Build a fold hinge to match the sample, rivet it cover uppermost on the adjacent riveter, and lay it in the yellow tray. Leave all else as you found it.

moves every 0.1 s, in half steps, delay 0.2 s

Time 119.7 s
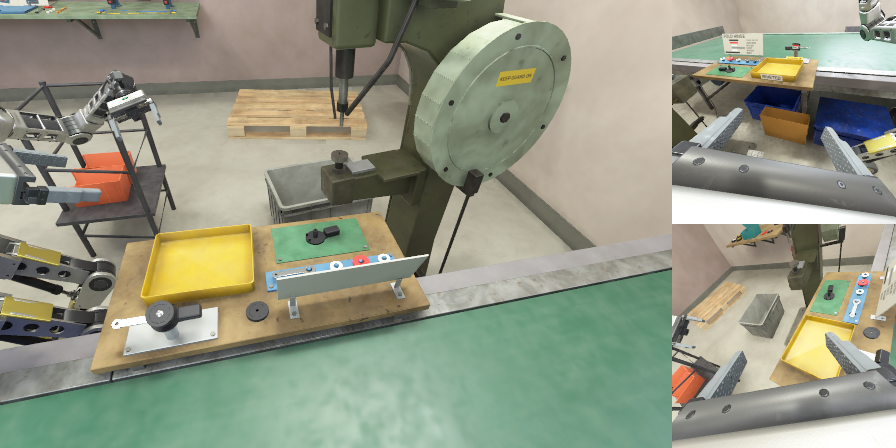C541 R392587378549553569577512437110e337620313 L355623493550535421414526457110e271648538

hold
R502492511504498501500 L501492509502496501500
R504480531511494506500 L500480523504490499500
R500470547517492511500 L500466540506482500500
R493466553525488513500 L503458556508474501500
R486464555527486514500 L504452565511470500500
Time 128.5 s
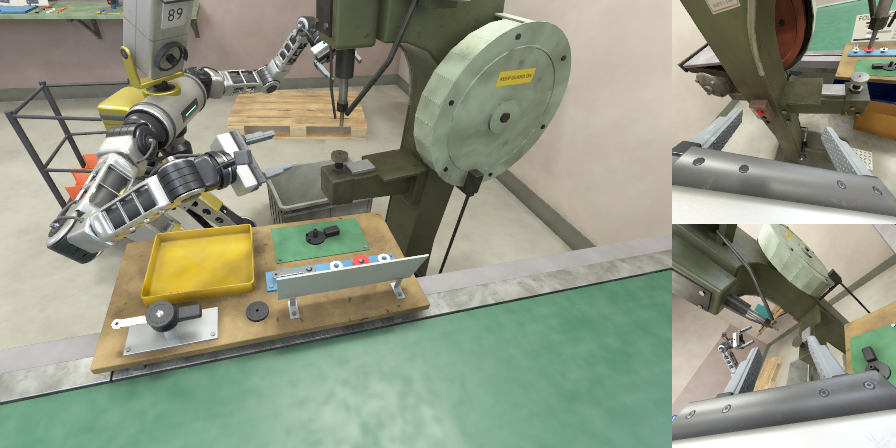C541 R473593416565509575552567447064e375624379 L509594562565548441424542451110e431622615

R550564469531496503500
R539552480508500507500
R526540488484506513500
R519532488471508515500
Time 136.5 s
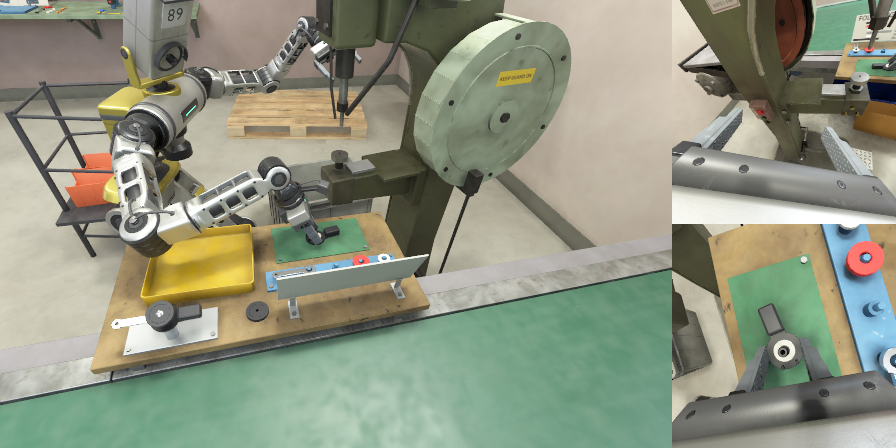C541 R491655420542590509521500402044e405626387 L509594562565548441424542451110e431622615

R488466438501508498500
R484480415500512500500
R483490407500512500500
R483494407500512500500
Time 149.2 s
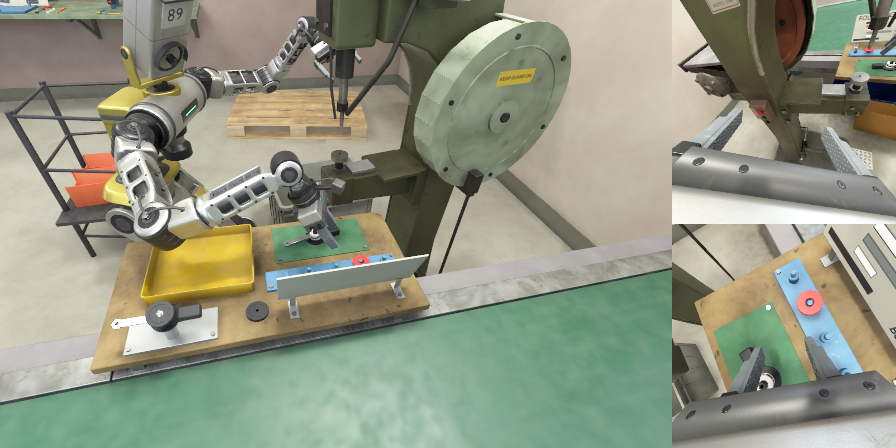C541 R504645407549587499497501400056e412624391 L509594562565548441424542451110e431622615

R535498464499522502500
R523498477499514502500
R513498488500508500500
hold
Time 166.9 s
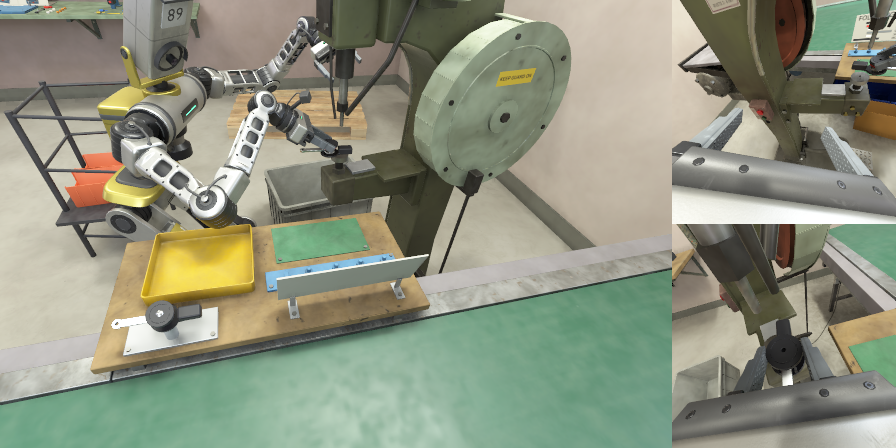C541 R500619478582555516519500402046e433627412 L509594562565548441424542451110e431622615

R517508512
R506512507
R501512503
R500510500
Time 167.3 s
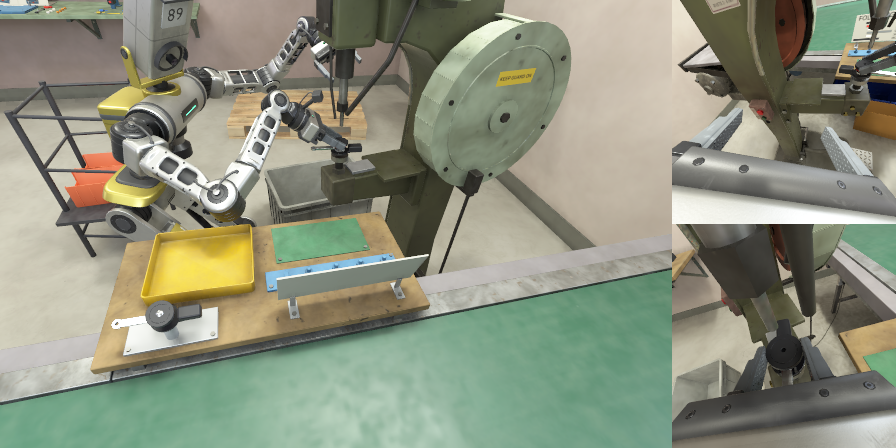C541 R506621483582555516519500402046e436627417 L509594562565548441424542451110e431622615

R498508499
R500506500
hold
hold
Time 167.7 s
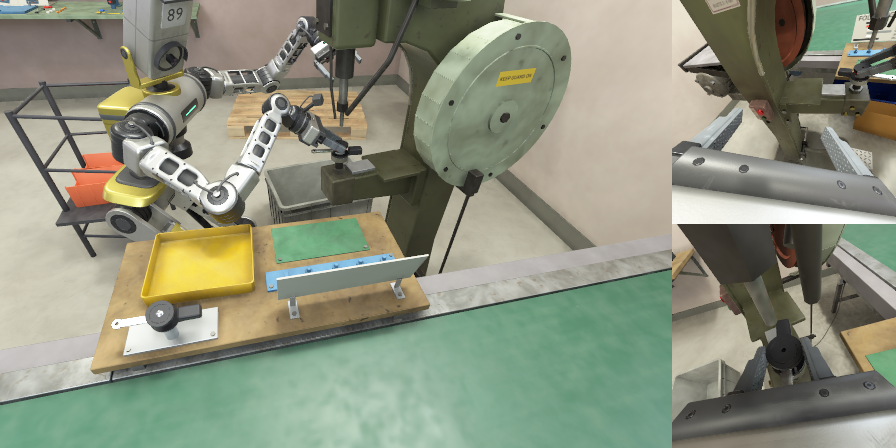C541 R506623483582555516519500402046e436628417 L509594562565548441424542451110e431622615

R500500500500500500500
hold
hold
hold
R500500500500500500517
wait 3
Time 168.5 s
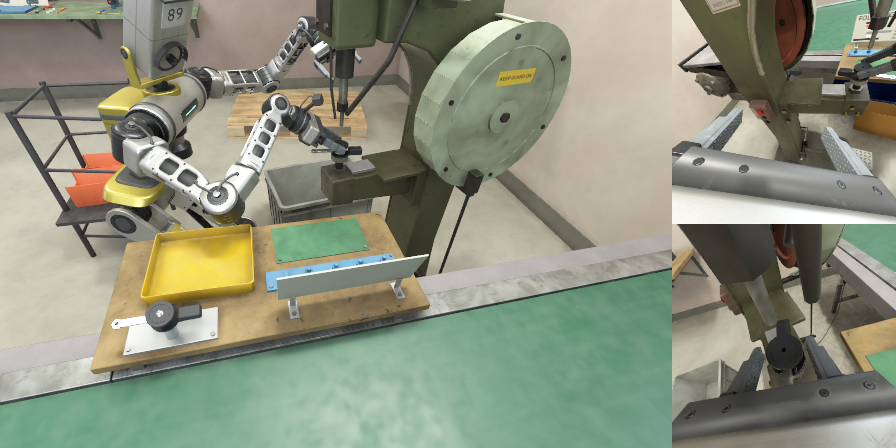C541 R506623483582555516519500402063e436628417 L509594562565548441424542451110e431622615

R494496498 L506502500498498499490
R476488496499500502500 L522506499494494500500
R458478498 L541508498487488502482
R442470507499500502500 L558512498480484501500
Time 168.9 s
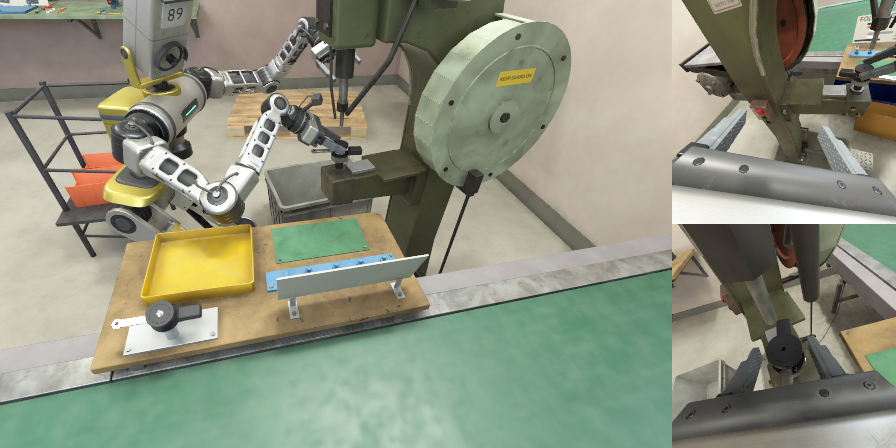C541 R505622483582555516519500402063e436628417 L511594563566547441425542449100e431623615

R437476526499500504500 L571516498477480500481
R447498557499500508500e525476541 L577518498477478500500
R459522579498502512494e531470554 L579516499475478499480
R464544581498502512500e528468553 L579516499474478501500
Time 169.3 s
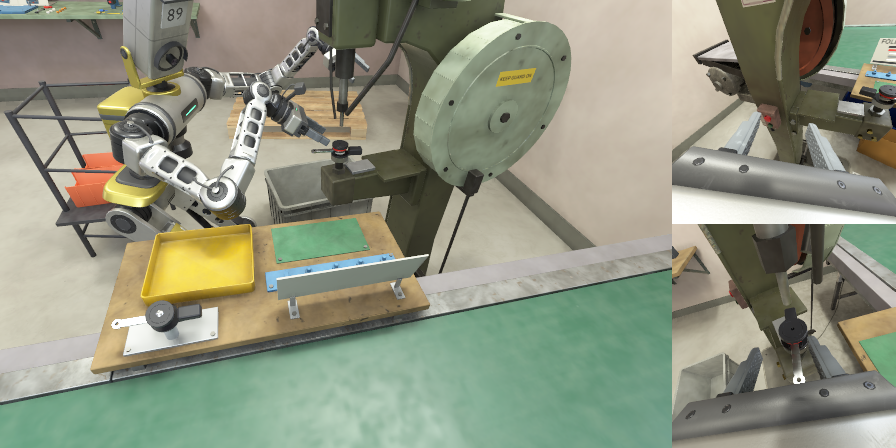C541 R493617487581557515519500402063e437625417 L524597562573539443432532434063e434625611

R469560574498500512477e520484544 L579516499474478501481
R478576560497500514500e514494537 L579516499475476499500
R483586551497500514481e509508533 L577514498475476499485
R484590545498500512500e505526532 L573514499477478500500
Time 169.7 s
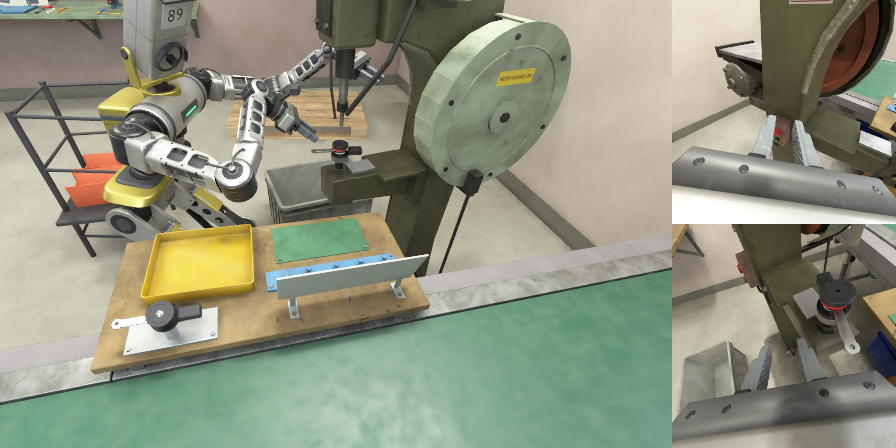C541 R486628503576564514518500402036e442620428 L542601562581529449444517419024e439628603

R483594541500500513483 L564512500480482501492
R482592538500500511500 L547510500485486501500
R480592537498500512500 L530504500490490498500
R476592538496498516500
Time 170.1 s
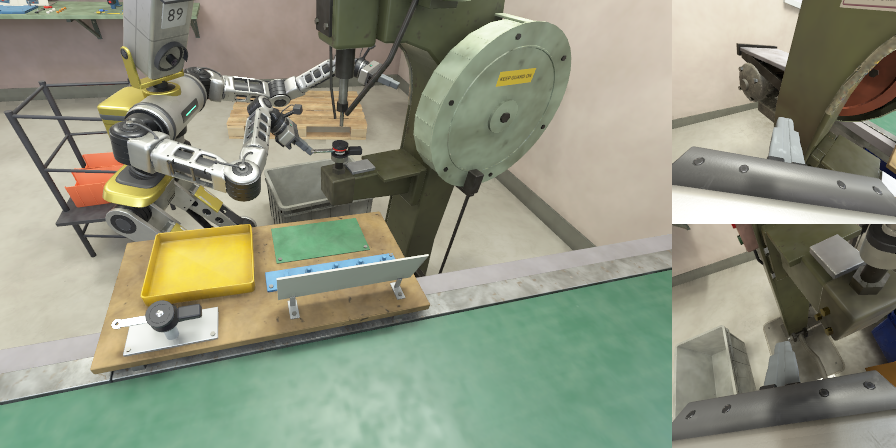C541 R482648513569571512517500402000e444624435 L557604561588522458456503410000e445627594

R474590537496498518500
R472586535496498516500
R476576532499498515500
R481556523500498511500
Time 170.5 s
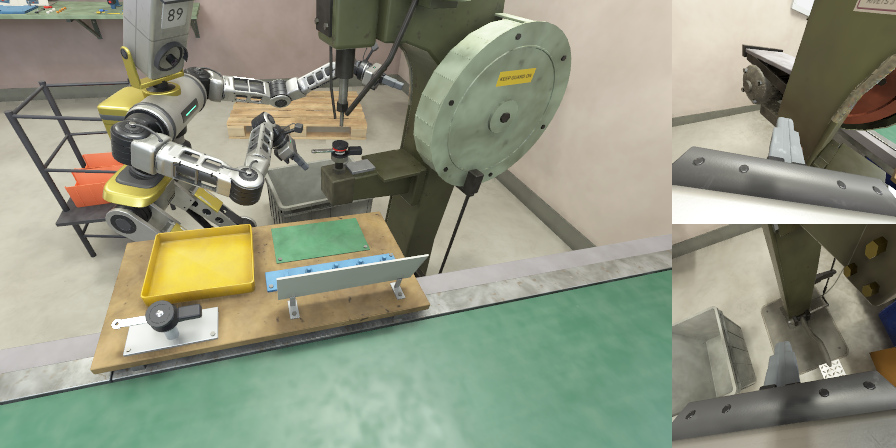C541 R477668521560579510518499402000e443634443 L559605561589520460459500409000e446627591

R486534514500498506500 L500500500
R493514506
R499504502499500502500
R500500500
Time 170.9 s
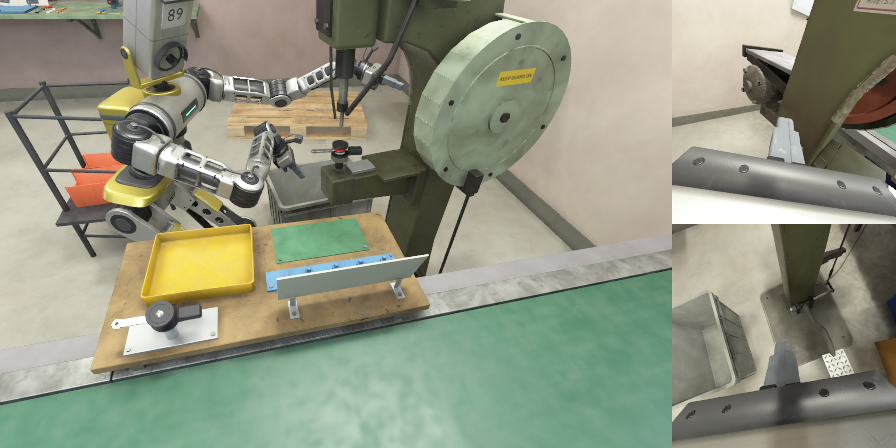C541 R473679526555583511519500402000e441640448 L559605561589520460459500409000e446627591

hold
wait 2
R500504500 L500504500
R500514500e500512500 L500514500e501514498
R500526500e500524500 L500526500e501526498
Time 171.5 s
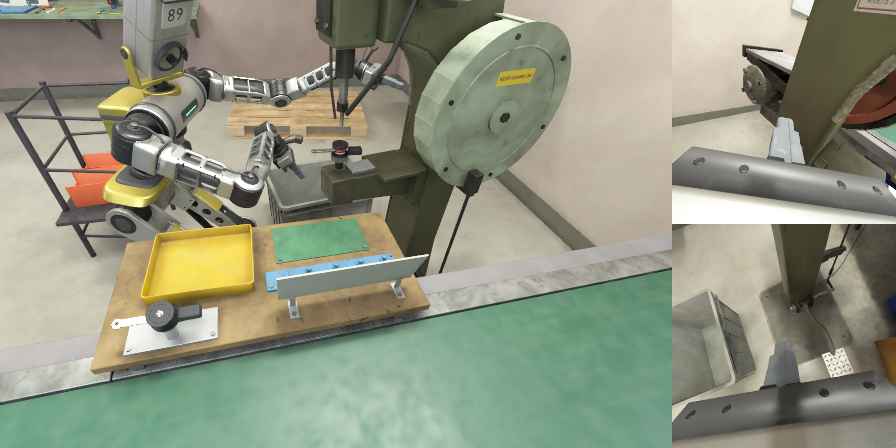C541 R473679526554583511519500402000e441640448 L559605561589520460459500409000e446627591

R501534498e500534500 L500536500e501534498
R500542500e498538499 L500542500e500540500
R500546500e498540499 L500546500e499542502
R500542500e500540500 L500540500e499538502
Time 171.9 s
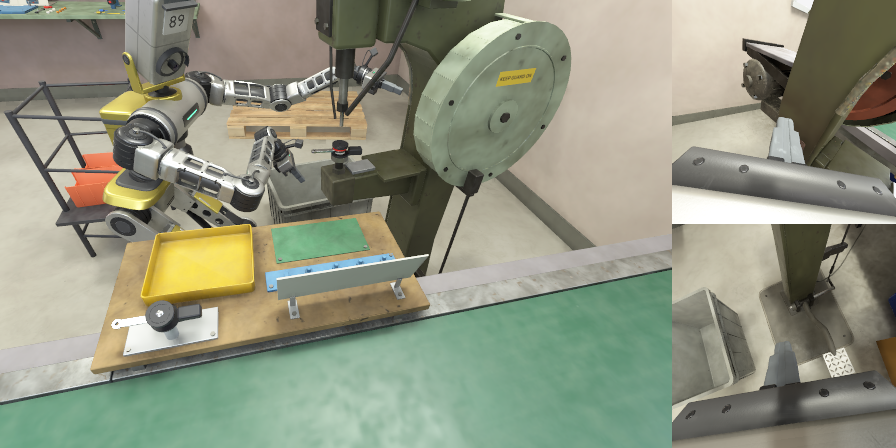C541 R473685526554583511519500402000e441645448 L559610562589520460459500409000e446632591

R500538500e500538500 L500536500e500538500
R500538500e500538500 L500538500e501538498
R500536500e500536500 L500538500e500536500
R500534500e500536500 L500536500e500534500
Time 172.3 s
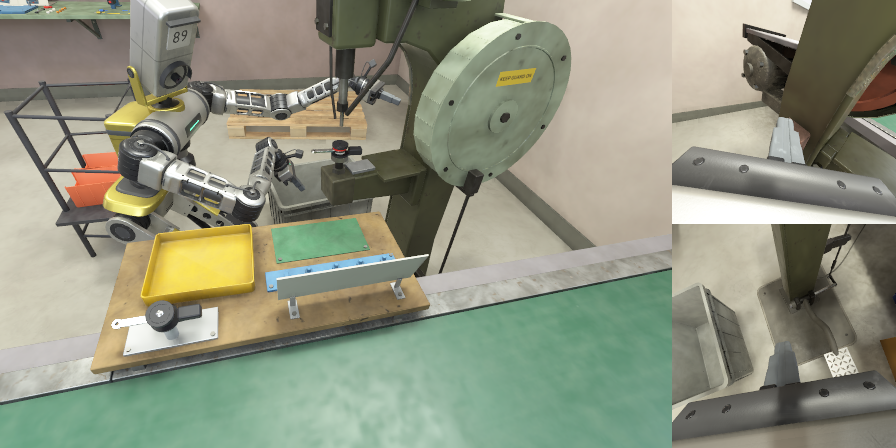C541 R473694526554583511519500402000e441654448 L559619562589520460459500409000e446641591

R500534500e500534500 L500534500e500534500
R500532500e502534501 L500532500e502532501
R500536500e502536501 L500536500e502536501
R500540500e500540500 L500540500e500540500
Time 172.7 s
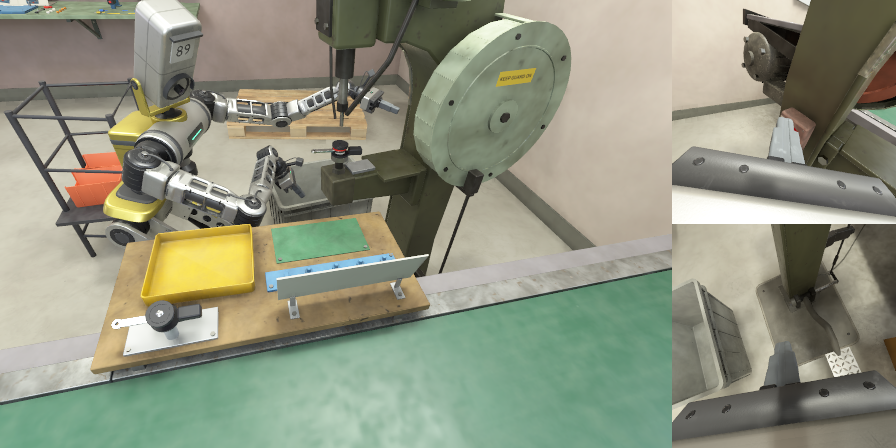C541 R473702526554583511519500402000e441661448 L559628562589520460459500409000e446649591

R500538500e500540500 L500538500e501538498
R500538500e500538500 L500536500e501538498
R500540500e500538500 L500538500e500538500
R500538500e500538500 L500540500e500538500
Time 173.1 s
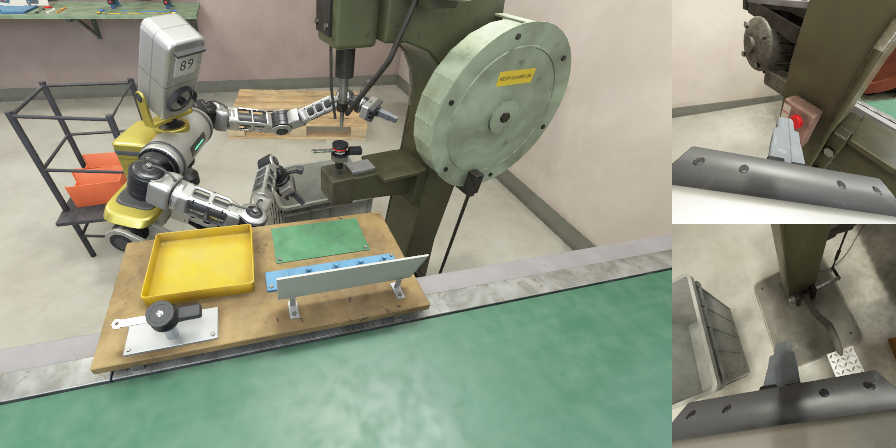C541 R473711526554583511519500402000e441670448 L559636561589520460459500409000e446657591

R500536500e500538500 L500538500e500536500
R500534500e500536500 L500534500e500534500
R500534500e502534501 L500534500e500534500
R500536500e500536500 L500536500e500538500
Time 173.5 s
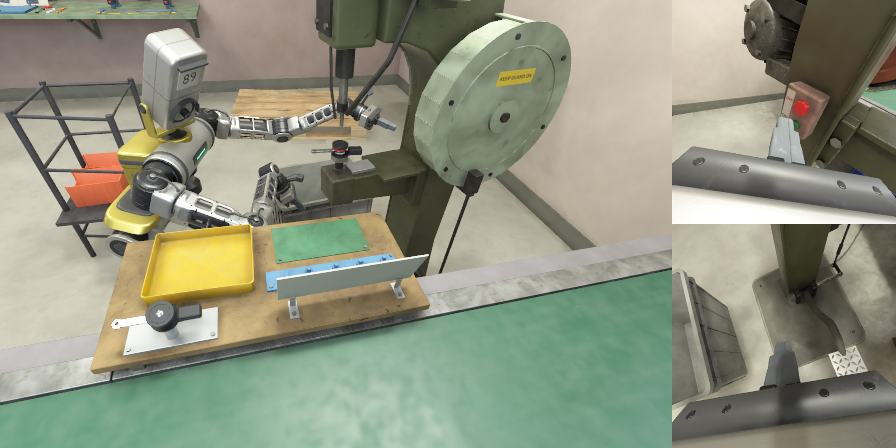C541 R473719526554583511519500402000e441678448 L559644561589520460459500409000e446666591

R500536500e500538500 L500536500e501536498
R500530500e502534501 L500528500e503532499
R500518500e504524501 L500518500e503522499
hold
